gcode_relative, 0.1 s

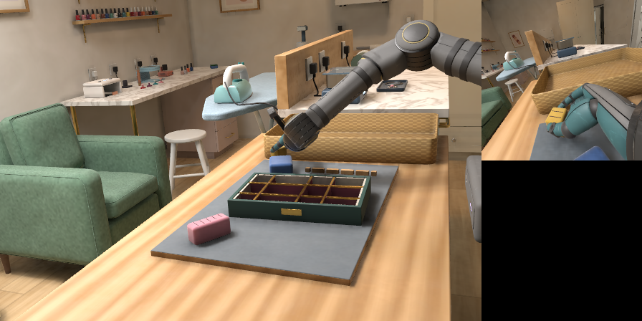R 626 -160 55, 77 -36 -53, -42 -91 0, 18, tips 13 18 105, 13 60 105, 6 37 58. Base. Camera 253 1054 409, 36 -89 -29, -93 -35 -8

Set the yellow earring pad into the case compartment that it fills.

G91 G1 X-0.3 Y0.0 Z9.3 A0.0 B0.0 C0.0 S3.1
